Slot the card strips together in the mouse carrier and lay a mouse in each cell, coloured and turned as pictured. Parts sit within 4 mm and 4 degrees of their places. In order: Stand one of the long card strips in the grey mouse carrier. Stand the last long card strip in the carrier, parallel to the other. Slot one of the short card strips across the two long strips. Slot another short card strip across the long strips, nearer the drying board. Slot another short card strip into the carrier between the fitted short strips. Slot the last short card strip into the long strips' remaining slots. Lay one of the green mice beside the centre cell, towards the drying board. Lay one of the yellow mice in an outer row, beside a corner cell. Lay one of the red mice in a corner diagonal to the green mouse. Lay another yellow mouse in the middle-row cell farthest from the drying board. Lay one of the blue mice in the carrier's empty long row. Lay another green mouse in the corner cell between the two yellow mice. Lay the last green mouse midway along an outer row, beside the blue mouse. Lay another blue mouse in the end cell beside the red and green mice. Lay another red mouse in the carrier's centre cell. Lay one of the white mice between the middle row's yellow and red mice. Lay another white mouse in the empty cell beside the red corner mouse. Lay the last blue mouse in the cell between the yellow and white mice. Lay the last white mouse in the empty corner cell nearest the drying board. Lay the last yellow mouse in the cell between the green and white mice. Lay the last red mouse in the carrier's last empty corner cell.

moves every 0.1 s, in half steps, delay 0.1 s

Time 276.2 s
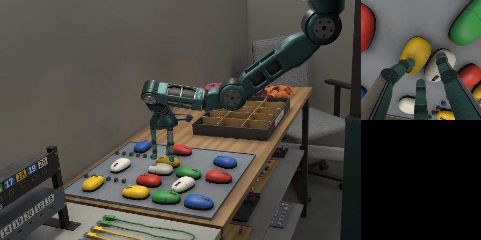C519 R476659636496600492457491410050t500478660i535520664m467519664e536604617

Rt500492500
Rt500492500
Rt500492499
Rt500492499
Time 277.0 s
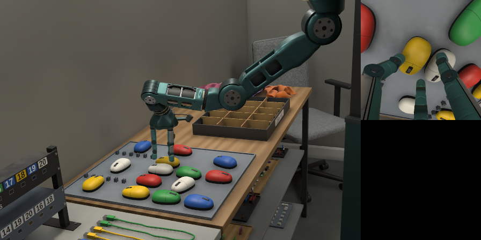C519 R476659636496600492457491410063t500459659i535520664m467519664e536604617

Rt500495497
Rt500495497
Rt500495497
Rt500497497
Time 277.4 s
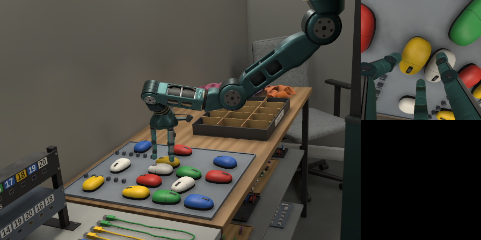C519 R476659636496600492457491410068t500453655i535520664m467519664e536604617

Rt500498498
hold
hold
R501508504
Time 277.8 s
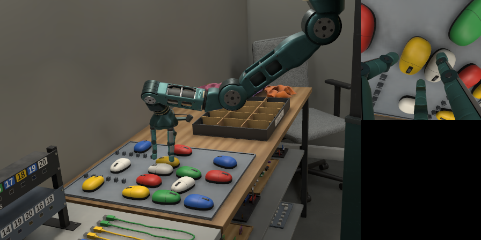C519 R476659636496600492457491410069t500450652i535520664m467519664e536604617

R501518508499498503500
R501528508
R501532504
R502528499
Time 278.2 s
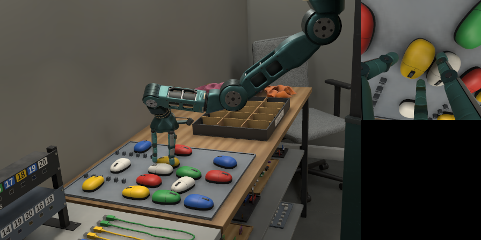C519 R476663637495600491458490410069t500450652i535520664m467519664e536605618

R500520500
R500510500
hold
hold
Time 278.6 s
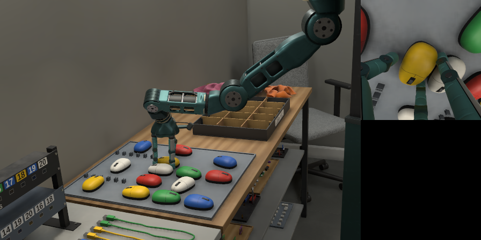C519 R476667637495599491458490410070t500450652i535520664m466520664e537606618

Rt500515501
Rt500507504
Rt500507504
Rt500508503
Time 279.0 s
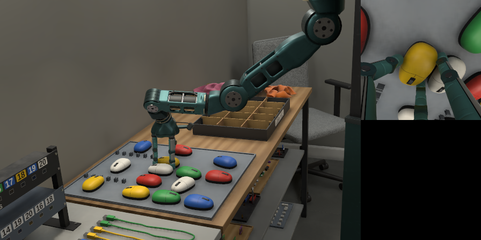C519 R476667637495600491457490410065t500457656i535520664m466520664e537606618

Rt500508503
Rt500509502
Rt500511501
Rt500513500i503502500m500501500
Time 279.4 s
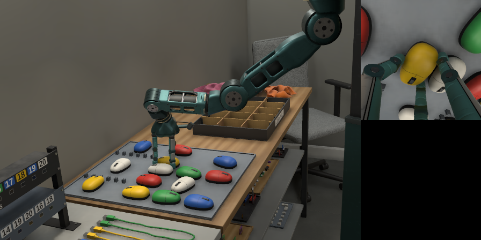C519 R476666637495600492457491410065t500461659i536521664m465520664e537606618

Ri502501500m501500500
hold
hold
R499498496i499499500
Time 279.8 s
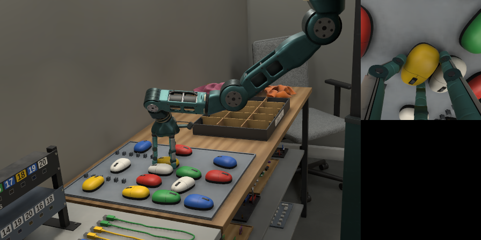C519 R476666637495600492457491410066t500463660i539522664m463521664e537606618

R499488496i498499500
R497474499m504498500
R498462501t500507499i497499500m506497500
R500458500t500506499i496499500m507497500
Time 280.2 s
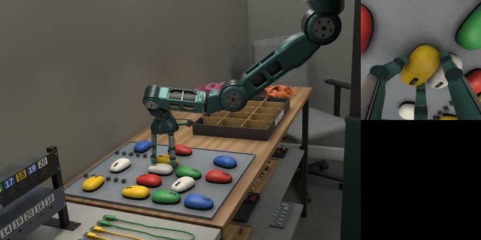C519 R476663637495600491457490410066t500466660i539523664m462522664e537606618

R502462499i496499500m507497500
R500476500
hold
hold
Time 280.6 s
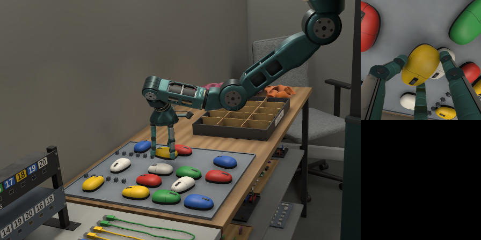C519 R476656637495600491457490410066t500465660i539523664m462522664e536605618

hold
R500488500
R503478503500498500500
R509478516502492499500
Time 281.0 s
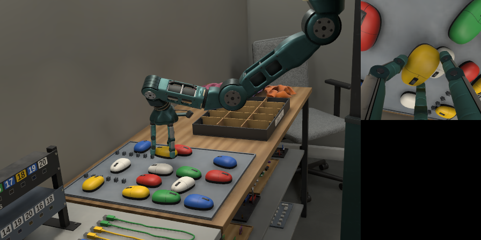C519 R476654637495600491458490410066t500465660i539523664m462522664e536605618

R517488532502486499500
R528492548502486499500
R538494559504488499500
R552496569503490497500
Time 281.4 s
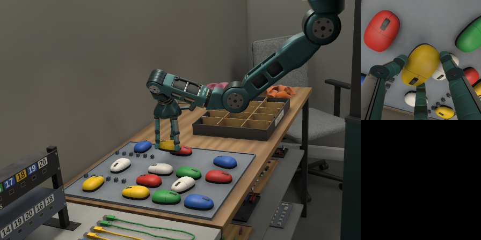C519 R482652647497600493467492406066t500465660i539523664m462522664e540610622

R560498575503492497500
R569498583503494497500
R577498589503496497500
R583498595
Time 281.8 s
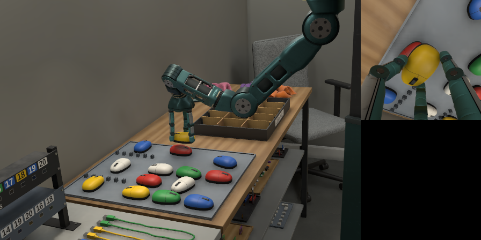C519 R494651662499600495471494404066t500465660i539523664m462522664e547615628

R588500598501500497500
R593500600503502495500
R598500601503504495500
R600500602503504497500
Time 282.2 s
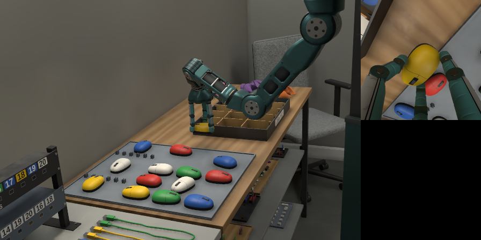C519 R514651684501600496471496405066t500465660i539523664m462522664e558620637

R603500603503504497500
R605500603505504496500
R604500601505504496500
R603500599505506496500
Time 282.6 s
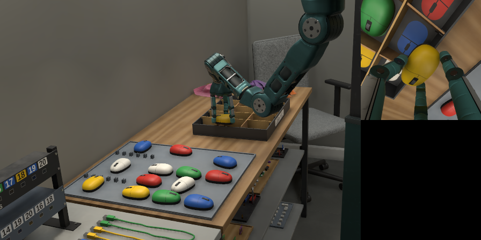C519 R537651706503600498468499405066t500465660i539523664m462522664e568622646

R602498600505506496500
R600500596503504497500
R599498592503504497500
R595498587505504496500
